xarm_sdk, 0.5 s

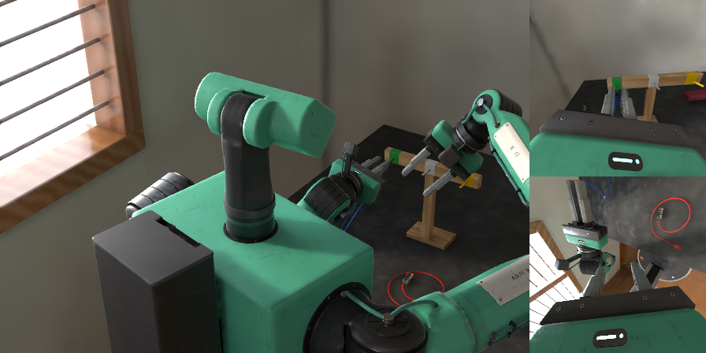R 579 111 278, -42 51 -75, 29 -71 -64, 49. L 651 277 217, 98 20 -9, 17 -95 -25, 11. Camera -618 -833 1200, 55 65 -52, 75 -66 -4
right.set_servo_cartesian([578.8, 110.7, 278.3, -139.7, 8.7, 29.6])
right.set_gripper_position(378)
left.set_servo_cartesian([650.7, 276.5, 217.1, -109.5, -74.3, -59.6])
left.set_gripper_position(85)

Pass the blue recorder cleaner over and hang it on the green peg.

right.set_servo_cartesian([579.1, 110.8, 278.1, -139.6, 8.7, 29.6])
left.set_servo_cartesian([656.8, 278.7, 213.0, -109.4, -74.3, -59.7])
left.set_gripper_position(0)
